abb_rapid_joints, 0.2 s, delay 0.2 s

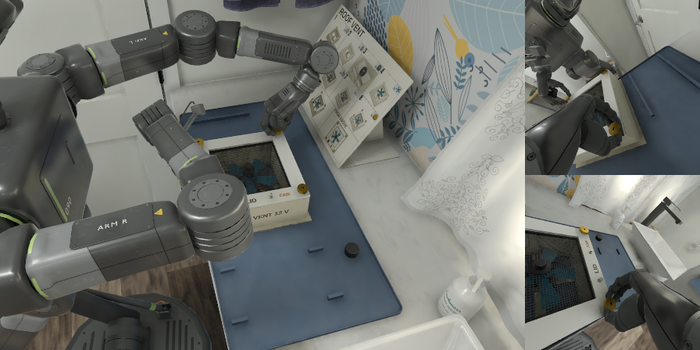R joints 97 -5 -98 111 76 -113 152, 323 50 111, 0 0 -100, 77 -63 0, 16, tips 14 31 124, 24 62 125, 6 63 125, -10 42 56, -22 42 51. L joints 93 29 -103 45 121 -114 -145, 504 288 111, 1 -2 -100, 96 28 0, 16, tips 15 -31 124, 24 -61 125, 7 -64 124, -10 -43 56, -22 -42 51. Torso joints 346. Base. Camera 354 -525 822, 9 67 -74, 99 -12 2
T_ROB_R: MoveAbsJ [96.7,-4.5,-98.1,111.0,75.7,-113.1,152.4], vmax, fine, tool0;
T_ROB_R: g_MoveTo 16.5;
T_ROB_R: Set_thumb [14.4,31.0,123.6];
T_ROB_R: Set_index [24.0,62.2,124.9];
T_ROB_R: Set_middle [5.9,62.9,125.2];
T_ROB_R: Set_ring [-9.7,42.5,56.0];
T_ROB_R: Set_little [-21.8,41.7,51.1];
T_ROB_L: MoveAbsJ [93.4,28.8,-102.6,44.9,120.7,-114.5,-145.3], vmax, fine, tool0;
T_ROB_L: g_MoveTo 16.2;
T_ROB_L: Set_thumb [15.3,-31.2,123.9];
T_ROB_L: Set_index [24.1,-61.2,124.9];
T_ROB_L: Set_middle [6.6,-63.6,124.5];
T_ROB_L: Set_ring [-10.4,-43.0,55.8];
T_ROB_L: Set_little [-21.9,-41.7,51.2];
Set_torso [346.0];
Set_base [0.0,0.0,0.0];

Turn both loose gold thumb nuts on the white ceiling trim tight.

T_ROB_R: MoveAbsJ [96.9,-8.1,-98.5,102.3,86.2,-116.1,167.5], vmax, fine, tool0;
T_ROB_R: g_MoveTo 1.5;
T_ROB_R: Set_thumb [17.4,41.1,121.6];
T_ROB_R: Set_index [23.1,58.2,123.9];
T_ROB_R: Set_middle [5.8,58.5,123.6];
T_ROB_R: Set_ring [-9.8,42.7,55.7];
T_ROB_R: Set_little [-21.3,41.5,51.4];
T_ROB_L: MoveAbsJ [97.2,25.5,-111.8,48.1,117.8,-115.3,-162.6], vmax, fine, tool0;
T_ROB_L: g_MoveTo 1.7;
T_ROB_L: Set_thumb [14.5,-43.9,120.1];
T_ROB_L: Set_index [23.0,-55.3,123.1];
T_ROB_L: Set_middle [6.4,-58.0,122.4];
T_ROB_L: Set_ring [-10.6,-43.4,55.6];
T_ROB_L: Set_little [-21.2,-40.8,52.0];
